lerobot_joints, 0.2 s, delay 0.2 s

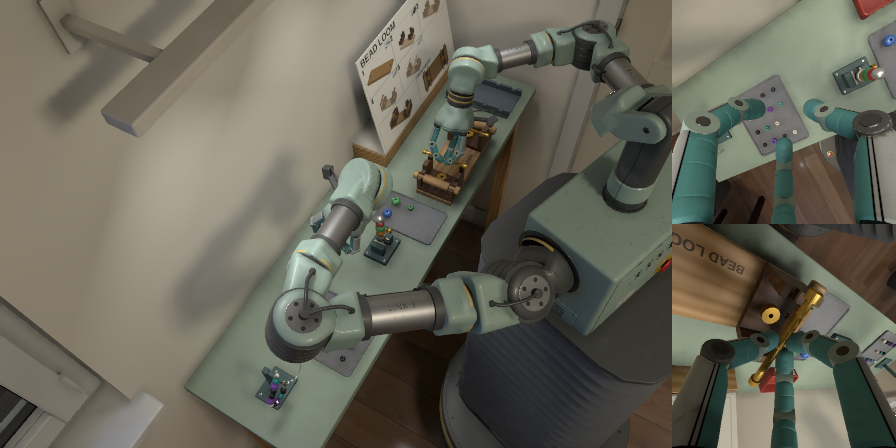R joints 81 33 -88 96 -105 86 105, 481 -62 109, -14 38 -91, -32 85 41, 6, tips 0 -14 147, 9 5 145, -8 5 145. L joints 131 66 -118 137 -124 101 -33, 405 325 261, 35 11 -93, 34 -94 2, 42, tips 0 29 147, 25 -14 147, -25 -14 146. Torso joints 385. Base. Camera -197 658 1309, 49 -27 -83, -62 -78 -11
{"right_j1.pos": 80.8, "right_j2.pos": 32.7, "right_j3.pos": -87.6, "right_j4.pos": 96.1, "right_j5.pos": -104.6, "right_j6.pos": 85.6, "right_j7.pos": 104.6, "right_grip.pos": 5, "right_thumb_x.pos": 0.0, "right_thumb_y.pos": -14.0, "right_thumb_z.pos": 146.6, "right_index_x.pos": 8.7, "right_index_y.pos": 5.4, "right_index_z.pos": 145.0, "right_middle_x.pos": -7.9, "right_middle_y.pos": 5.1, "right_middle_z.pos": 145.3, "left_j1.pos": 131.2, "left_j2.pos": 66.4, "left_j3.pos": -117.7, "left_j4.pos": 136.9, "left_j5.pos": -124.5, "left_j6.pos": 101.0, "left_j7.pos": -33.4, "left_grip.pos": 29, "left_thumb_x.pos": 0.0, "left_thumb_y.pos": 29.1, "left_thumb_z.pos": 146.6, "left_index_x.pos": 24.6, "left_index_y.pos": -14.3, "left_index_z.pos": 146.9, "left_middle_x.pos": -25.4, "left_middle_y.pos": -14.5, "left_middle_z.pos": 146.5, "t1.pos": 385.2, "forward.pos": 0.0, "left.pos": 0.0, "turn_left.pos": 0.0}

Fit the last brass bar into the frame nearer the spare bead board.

{"right_j1.pos": 80.1, "right_j2.pos": 32.9, "right_j3.pos": -87.8, "right_j4.pos": 96.5, "right_j5.pos": -105.3, "right_j6.pos": 84.7, "right_j7.pos": 104.9, "right_grip.pos": 0, "right_thumb_x.pos": 0.0, "right_thumb_y.pos": -4.9, "right_thumb_z.pos": 142.0, "right_index_x.pos": 9.4, "right_index_y.pos": 0.6, "right_index_z.pos": 144.1, "right_middle_x.pos": -7.7, "right_middle_y.pos": -0.9, "right_middle_z.pos": 143.8, "left_j1.pos": 131.2, "left_j2.pos": 66.4, "left_j3.pos": -117.7, "left_j4.pos": 136.9, "left_j5.pos": -124.5, "left_j6.pos": 101.0, "left_j7.pos": -33.4, "left_grip.pos": 29, "left_thumb_x.pos": 0.0, "left_thumb_y.pos": 29.1, "left_thumb_z.pos": 146.7, "left_index_x.pos": 24.9, "left_index_y.pos": -14.4, "left_index_z.pos": 147.0, "left_middle_x.pos": -25.4, "left_middle_y.pos": -14.0, "left_middle_z.pos": 146.7, "t1.pos": 385.2, "forward.pos": 0.0, "left.pos": 0.0, "turn_left.pos": 0.0}
